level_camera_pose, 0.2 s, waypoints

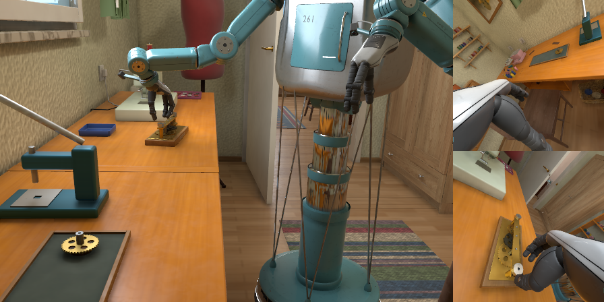R -229 304 1426, 0 100 0, 61 0 79, 38, tips 15 20 124, 24 74 126, 6 73 125. L 280 141 834, 0 100 0, 60 0 80, 96, tips 15 12 123, 21 -106 124, 4 -106 125. Base. Camera 413, 1 29 96, 100 -2 0
R443576607500600500561500579038t500500500i500500500m500500500 L570535458500600500560500580096t500500500i500500500m500500500 B500500500

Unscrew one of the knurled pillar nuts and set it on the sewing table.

Ri500499500 L570536459500600500560500580096
